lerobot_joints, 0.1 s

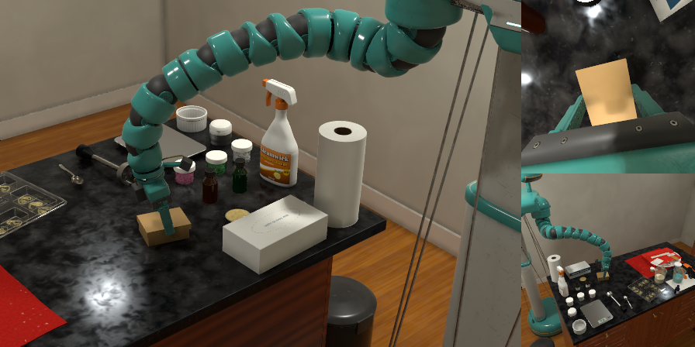R joints 86 33 -32 -8 6 -24 -8, 495 -548 39, -20 6 -98, 29 96 0, 79. Torso joints 840. Camera 1401 814 1073, -58 -66 -49, -76 65 3
{"j1.pos": 85.8, "j2.pos": 32.7, "j3.pos": -32.1, "j4.pos": -8.4, "j5.pos": 6.5, "j6.pos": -24.1, "j7.pos": -8.3, "grip.pos": 72, "t1.pos": 840.0}

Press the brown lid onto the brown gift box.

{"j1.pos": 84.8, "j2.pos": 32.4, "j3.pos": -31.3, "j4.pos": -8.5, "j5.pos": 5.3, "j6.pos": -23.9, "j7.pos": -8.3, "grip.pos": 67, "t1.pos": 840.0}
